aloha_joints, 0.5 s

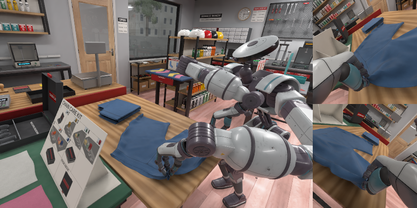R joints 140 -10 -96 113 -87 114 -11, 451 221 90, 0 0 -100, 67 -75 0, 0, tips 22 53 151, 29 72 154, 6 70 154. L joints 107 65 -65 87 102 -66 -34, 802 411 64, 0 0 -100, -63 78 0, 0, tips 22 -45 154, 32 -66 155, 6 -65 154. Torso joints 284. Base. Camera 985 878 572, -22 -89 -39, -97 22 5
[1.876, 1.137, -1.135, 1.526, 1.777, -1.153, -0.588, 0.00, 0.022, -0.045, 0.154, 0.032, -0.066, 0.155, 0.006, -0.065, 0.154, 2.447, -0.169, -1.667, 1.975, -1.520, 1.985, -0.200, 0.00, 0.022, 0.053, 0.151, 0.029, 0.072, 0.154, 0.006, 0.070, 0.154, 0.284, 0.000, 0.000, 0.000]

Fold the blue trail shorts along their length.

[1.918, 1.116, -1.138, 1.527, 1.753, -1.175, -0.523, 0.00, 0.025, -0.077, 0.141, 0.029, -0.046, 0.146, 0.007, -0.057, 0.150, 2.600, -0.075, -1.643, 2.001, -1.437, 1.933, -0.314, 0.00, 0.025, 0.075, 0.141, 0.029, 0.056, 0.147, 0.007, 0.061, 0.150, 0.285, 0.000, 0.000, 0.000]
